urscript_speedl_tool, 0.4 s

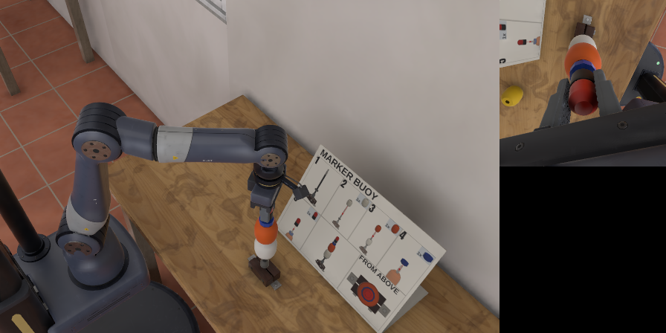R 42 1005 709, 0 100 -1, -35 -1 -94, 28. Base. Camera 1302, 0 77 64, 100 0 0

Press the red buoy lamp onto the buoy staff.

speedl(in_tool([0.001, 0.000, -0.030, 0.00, 0.00, 0.00]), a=5)
rq_move(254)
set_base([0.000, 0.000, 0.000])
